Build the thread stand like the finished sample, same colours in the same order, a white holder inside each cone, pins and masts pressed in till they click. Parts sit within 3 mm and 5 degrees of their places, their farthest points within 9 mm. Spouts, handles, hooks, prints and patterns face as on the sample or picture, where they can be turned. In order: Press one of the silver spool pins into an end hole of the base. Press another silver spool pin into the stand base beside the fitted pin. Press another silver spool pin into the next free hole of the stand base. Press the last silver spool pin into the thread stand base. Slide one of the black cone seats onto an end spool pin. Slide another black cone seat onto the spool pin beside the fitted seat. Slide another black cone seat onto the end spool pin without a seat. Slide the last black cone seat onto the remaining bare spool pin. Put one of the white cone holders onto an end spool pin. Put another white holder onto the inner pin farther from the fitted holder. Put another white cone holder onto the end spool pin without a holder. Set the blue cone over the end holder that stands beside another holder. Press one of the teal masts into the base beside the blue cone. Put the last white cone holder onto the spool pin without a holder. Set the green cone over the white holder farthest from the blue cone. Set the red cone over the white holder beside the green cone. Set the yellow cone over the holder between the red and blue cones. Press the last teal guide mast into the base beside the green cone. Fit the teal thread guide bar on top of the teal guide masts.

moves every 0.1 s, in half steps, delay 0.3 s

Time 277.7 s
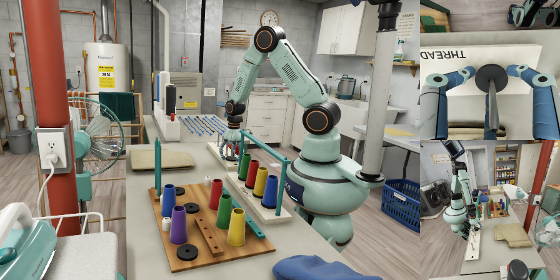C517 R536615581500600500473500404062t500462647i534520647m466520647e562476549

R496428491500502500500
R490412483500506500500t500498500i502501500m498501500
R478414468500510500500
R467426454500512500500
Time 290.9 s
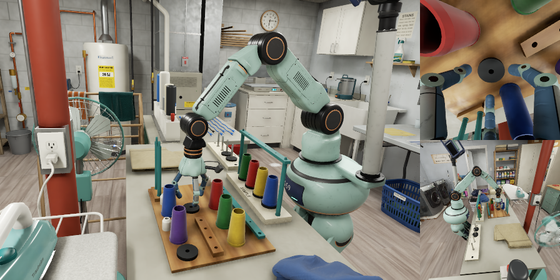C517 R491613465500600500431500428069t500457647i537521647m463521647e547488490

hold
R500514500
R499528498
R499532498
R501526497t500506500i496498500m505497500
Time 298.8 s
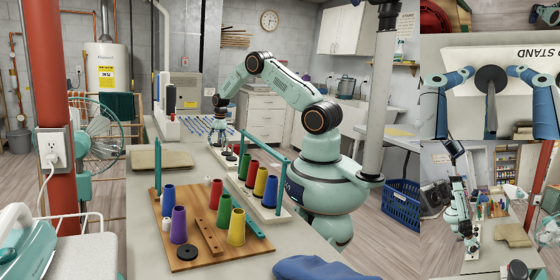C517 R521615635500600500473500404063t500460647i534520647m466520647e558499577

R496406473t500498500i502501500m498501500
R493406452
R492418433500502500500t500499500m499501500
R489432417
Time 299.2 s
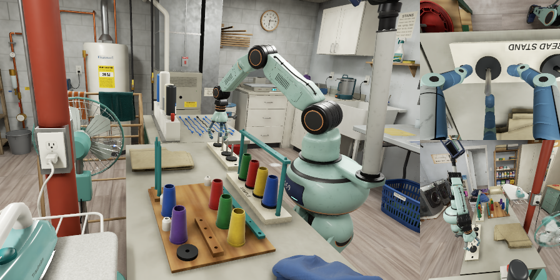C517 R520597630500600500473500404067t500458647i536521647m464521646e562489570

R487448404
R487462398497502499500
R485472394
R483482391499502498500
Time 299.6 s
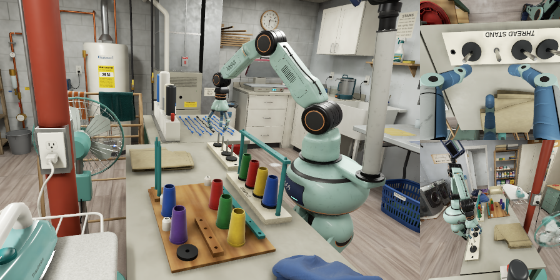C517 R518583611500600501472501404069t500458647i537521647m464521646e566476556

R486490391500502500500
R486496391498502501500
R486498391
R486502391497502499500
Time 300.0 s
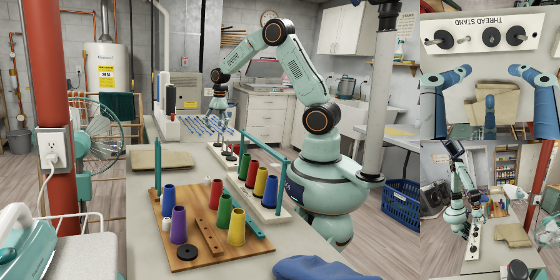C517 R515580590500600501470501405069t500458647i537521647m464521646e570468541

R483504391
R483504391498502501500
R485504390498502501500
R487504393499502498500
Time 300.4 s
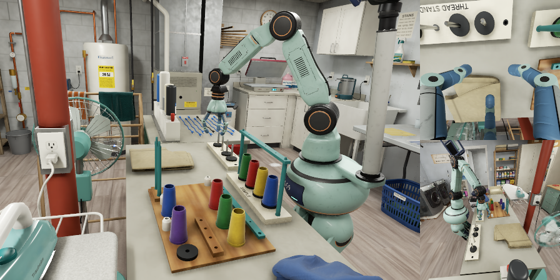C517 R512580566500600501469501405069t500458647i537521647m464521646e572464530

R486504391499502498500
R485506390498502501500
R483504391498502501500
R484504392498502501500
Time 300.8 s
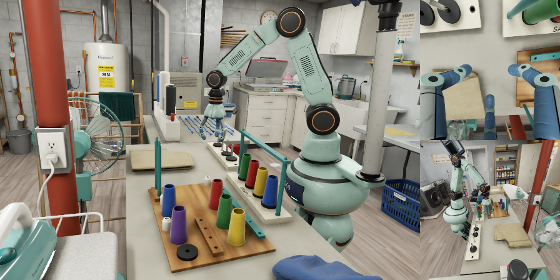C517 R509581541501600501467501406069t500458647i537521647m464521646e574462522

R484504392498502501500
R484504392498502501500
R482504393
R484504392498502501500
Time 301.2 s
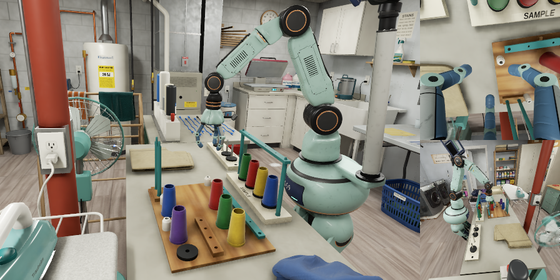C517 R506582516500600501466501406069t500458647i537521647m464521646e573463515

R484504392
R483504391497502499500
R484506392497502499500
R484506392498502501500
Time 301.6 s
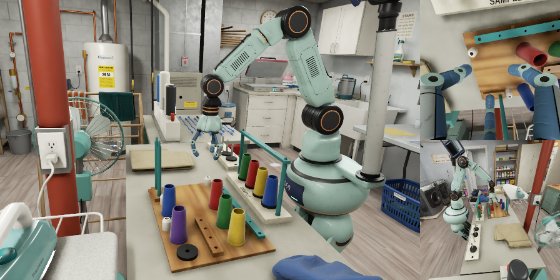C517 R503583492500600501464501407069t500458647i537521647m464521646e570465507

R483504391498502501500
R482504389498502501500
R484504392498502501500
R484504392498502501500
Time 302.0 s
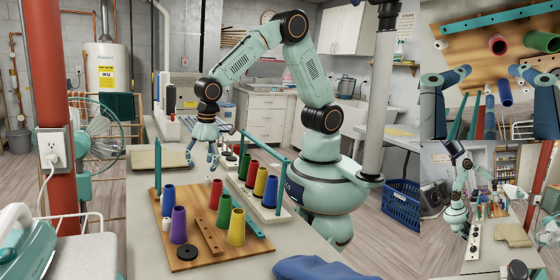C517 R500584467500600501463501407069t500458647i537521647m464521646e565470497

R485504390498502501500
R485506390
R483510391500502500500
R483520395
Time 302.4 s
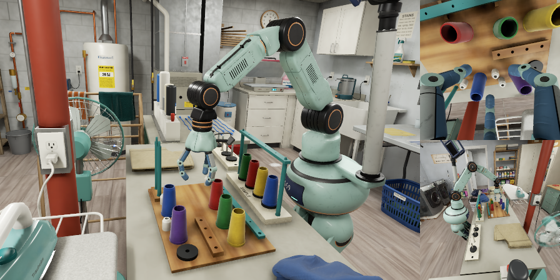C517 R497585443500600501461500408069t500458647i537521647m464521646e560478485

R485532399498502501500
R487550413
R491566429498502501500
R493582452
